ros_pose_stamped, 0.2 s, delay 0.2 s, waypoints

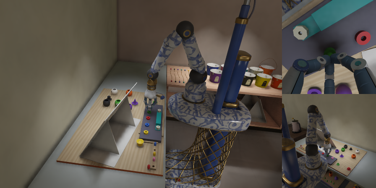R 350 69 72, 0 0 -100, 86 50 0, 0, tips 0 -5 145, 9 6 146, -8 6 146. Base. Camera 309 1219 787, 8 -88 -47, -99 -12 6
pose: {position: {x: 0.3496, y: 0.0691, z: 0.0717}, orientation: {x: -0.498, y: -0.867, z: -0.001, w: 0.002}}
gripper: {position: 0.0003}
thumb: {thumb_x: 0.0000, thumb_y: -0.0048, thumb_z: 0.1452}
index: {index_x: 0.0086, index_y: 0.0055, index_z: 0.1460}
middle: {middle_x: -0.0076, middle_y: 0.0057, middle_z: 0.1463}
base: {forward: 0.0000, left: 0.0000, turn_left: 0.000}

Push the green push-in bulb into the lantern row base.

pose: {position: {x: 0.3512, y: 0.0699, z: 0.0694}, orientation: {x: -0.499, y: -0.867, z: 0.000, w: 0.004}}
gripper: {position: 0.0000}
thumb: {thumb_x: 0.0000, thumb_y: -0.0062, thumb_z: 0.1451}
index: {index_x: 0.0091, index_y: 0.0052, index_z: 0.1459}
middle: {middle_x: -0.0084, middle_y: 0.0055, middle_z: 0.1461}
base: {forward: 0.0002, left: 0.0001, turn_left: 0.000}
